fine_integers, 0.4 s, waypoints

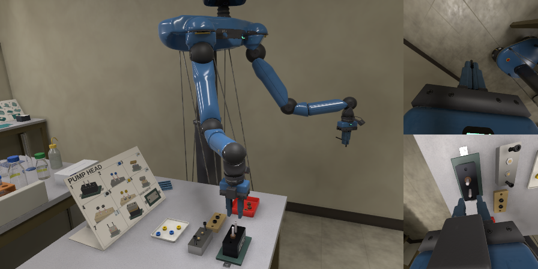R 488 -471 138, 0 1 -100, -92 -39 0, 29. L 520 480 177, 0 0 -100, -55 -84 0, 5. Base. Camera 1031 -1117 659, -71 66 -26, 69 73 -4
48807,-47101,13792,-26129,17331,80,2864,51984,48008,17725,30107,-8937,48,539,0,0,0

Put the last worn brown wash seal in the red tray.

50322,-50165,12704,-26155,17359,-16,2865,51970,48010,17738,30108,-8938,43,0,-4,3,3
